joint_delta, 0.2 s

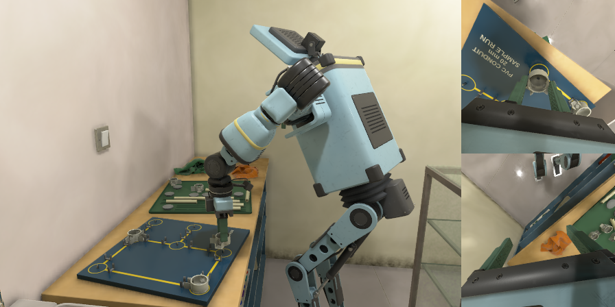R joints 106 45 -60 140 102 -110 95, 318 -181 1006, 0 0 -100, 0 100 0, 110. L joints 87 131 -108 121 -93 46 -142, 90 599 801, -1 0 -100, -77 64 1, 42. Torso joints 405. Base. Camera -497 1261 1249, 62 -75 -23, -77 -64 -2

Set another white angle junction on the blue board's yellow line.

L500495488493493489491489 B500500500
